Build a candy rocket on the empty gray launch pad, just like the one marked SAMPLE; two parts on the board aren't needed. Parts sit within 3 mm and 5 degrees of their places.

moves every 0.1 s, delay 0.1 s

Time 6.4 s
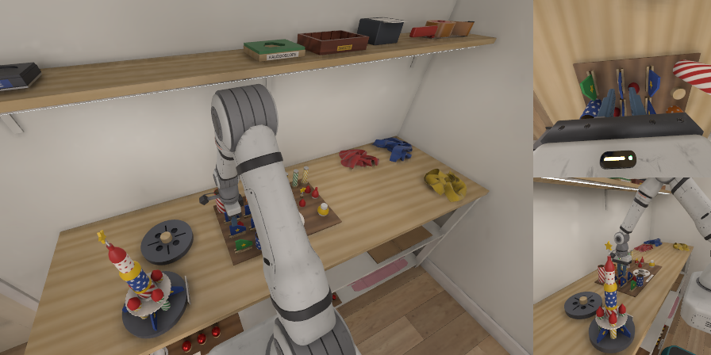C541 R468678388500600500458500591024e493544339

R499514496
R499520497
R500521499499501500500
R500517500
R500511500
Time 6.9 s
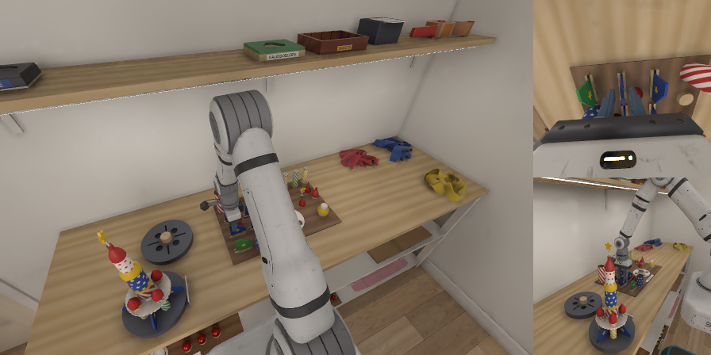C541 R468685387500600500459500591024e491548343

hold
R500501500
R500500500500500500476
hold
hold
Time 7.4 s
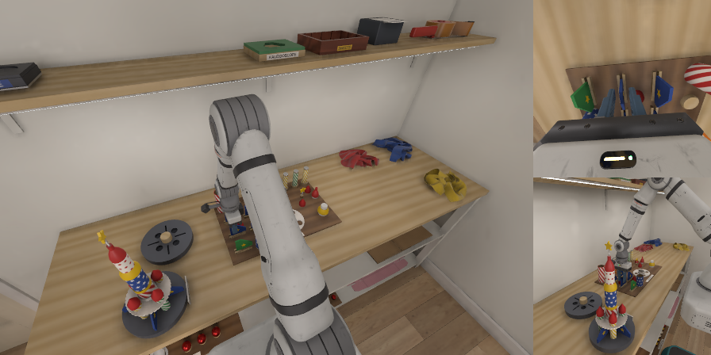C541 R468688387500600499459500591024e490550345

hold
hold
hold
hold
hold
R500492500500500500504
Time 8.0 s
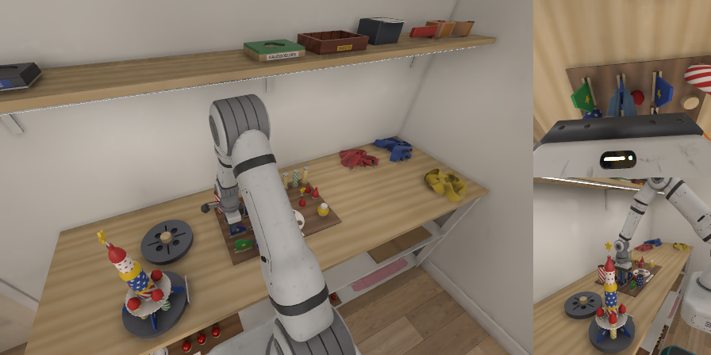C541 R468688387500600499459501591004e490550345

R499483500
R497476500
R492474499
R479478499
R465484499
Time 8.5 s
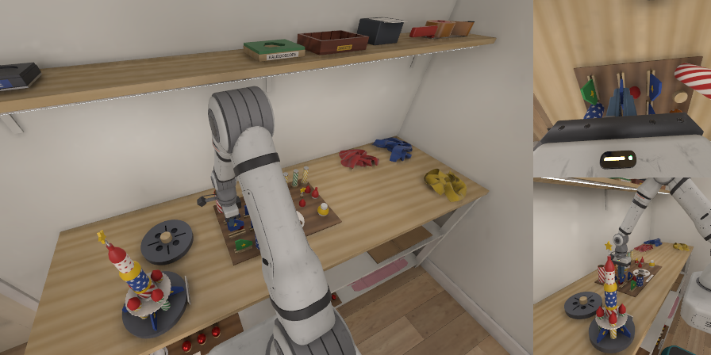C541 R465678387500600499459500591004e492545340

R454491499
R448496499500499500500
R446498499
R445498498
R445497498
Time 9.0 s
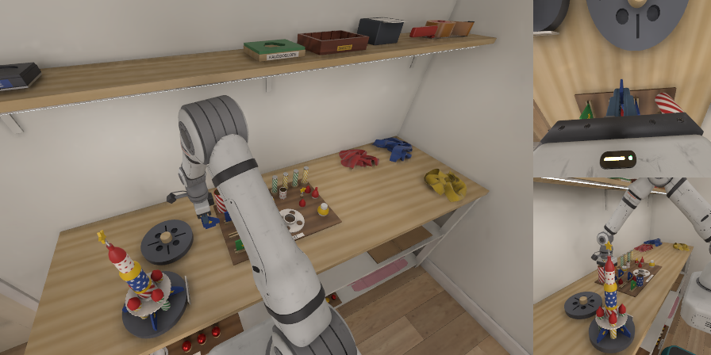C541 R439675386500600499458501591004e481548336

R447497498
R451500499
R458504499
R470512499
R482518499
